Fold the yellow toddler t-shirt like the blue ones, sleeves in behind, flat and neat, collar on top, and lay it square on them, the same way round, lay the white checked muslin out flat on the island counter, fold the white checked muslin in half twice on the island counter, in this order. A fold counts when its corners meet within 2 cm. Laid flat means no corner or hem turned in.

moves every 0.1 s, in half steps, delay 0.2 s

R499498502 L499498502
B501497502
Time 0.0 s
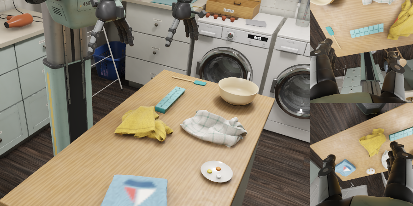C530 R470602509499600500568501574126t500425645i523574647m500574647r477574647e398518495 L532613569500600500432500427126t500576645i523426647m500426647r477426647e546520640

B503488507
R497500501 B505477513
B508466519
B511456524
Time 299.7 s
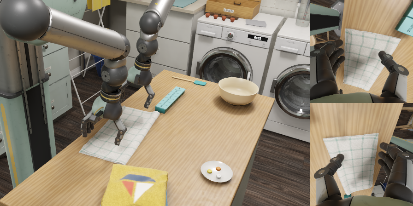C530 R468665472484598505405483525082t500449645i523549647m500548646r477548646e437554424 L489664532483599503597517484082t500551645i523451647m500451647r477452647e524557591

R524484508502464496500t500503500 L478486491500466494500t500497500
R528484510500464494500t500503500i500497500m500498500r500497500 L478486488500466494500t500497500i500503500m500503500r500502500
R529486511502464493500t500499500i500499500m500499500r500499500 L474484486500466494500t500496500r500502500
R531488513502464493500t500503500i500498500m500497500r500497500 L472486487500466494500t500498500m500502500r500502500
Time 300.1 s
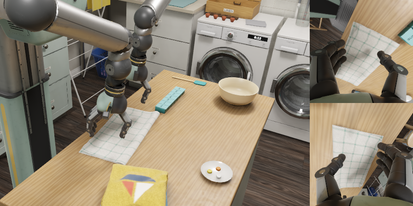C530 R473661474486599502401486497076t500452645i523545647m500545646r477545646e440550428 L486660530487599499599513511076t500548645i523455647m500455647r477455647e524557589

R531488513500464494500t500501500m500498500r500498500 L471488486500466494500t500501500
R531488513500464494500t500504500i500497500m500497500r500497500 L472490485500466494500t500497500i500503500m500502500r500503500
R529490514502466496500t500501500i500499500m500499500r500499500e520486522 L474492483500466494500t500498500i500501500m500501500r500501500e494496467
R526492517502464496500t500505500i500497500m500497500r500497500e520486522 L474494483500464494500t500494500i500502500m500503500r500503500e492496464
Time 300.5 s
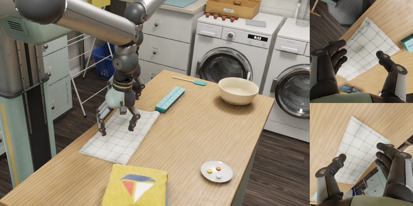C530 R481659476490600500405491469072t500453645i523543647m500543646r477543646e444548432 L480658526492600497593509536072t500547645i523456647m500457647r477457647e523558584

R522496518502464493500t500502500i500498500m500498500r500498500e516490521 L478494485500464494500t500498500i500502500
R518498519502468493500t500501500i500499500m500499500r500499500e515496519 L481496485500468494500i500501500m500501500r500501500
R516496521502472496500t500504500i500497500m500497500r500497500 L482498484500474497500t500495500i500503500m500503500r500503500
R516498521501476499500t500501500i500499500m500499500r500499500 L482498484501478499500t500499500i500500499m500501500r500501500
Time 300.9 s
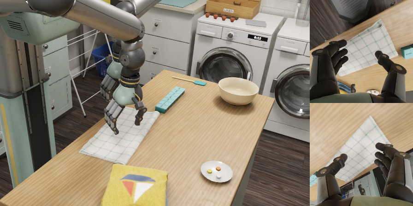C530 R487658479495600499417495445067t500456645i523541647m500541646r477540646e448545436 L475657523497600496580505560066t500543645i523459647m500459647r477459647e521557576

R513500520503476500500t500501500 L485500484501478499500t500496500i500502500m500502500r500502500e490498471
R513500520503476500500t500505500i500497500m500497500r500497500 L485500484501478499500t500499500m500501500r500501500e489488470
R512500522501478499500t500501500i500499500m500499500r500499500 L487500482500480497500
R510500523501478499500t500504500i500498500m500498500r500498500 L487500482500480497500i500501500
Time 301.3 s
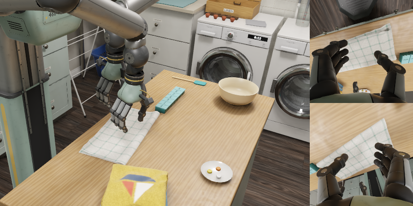C530 R490658483495600500429497430064t500458645i523539647m500539646r477539647e451545440 L472657519499600496568503573062t500540645i523460646m500461647r477461647e518556569

R510502523501478499500t500501500i500500499m500501500r500501500 L487502482501478499500i500501500e488498473
R510502523501478499500i500499500m500499500r500500501 L489502483501478499500t500499500m500501500r500501500e486490472
R509504524501476499500m500499500r500500501 L491502481500480497500i500501500
R509504524503476500500r500499500 L490504480500480497500
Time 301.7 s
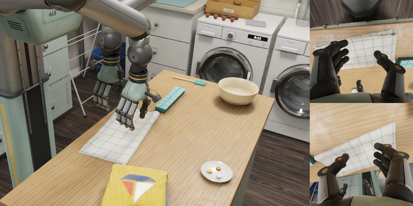C530 R493658488496600500442498419060t500461645i523538646m500538646r477538647e454545444 L469657515501600498555502584061t500540645i523461647m500461647r477461647e515555562

R509504527503476500500 L490504480501478499500t500495500i500503500m500502500r500502500
R506506527501478499500t500501500 L491506478501478499500t500499500i500501500m500501500r500501500e488502475
R504508529501478499500 L491508478500478497500i500501500m500501500e480488469
R502506523501482499500 L494506484500484497500e483482475
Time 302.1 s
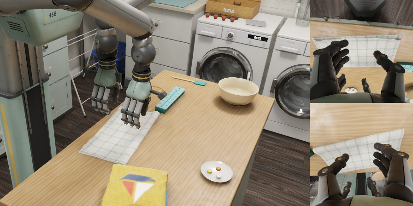C530 R496660493496600501458499409059t500461645i523537647m500537647r477537647e457545448 L468658510502600499541500591058t500538645i523463647m500462647r477462647e512556556

R499502511
L499498499
R499500501500500500500
hold
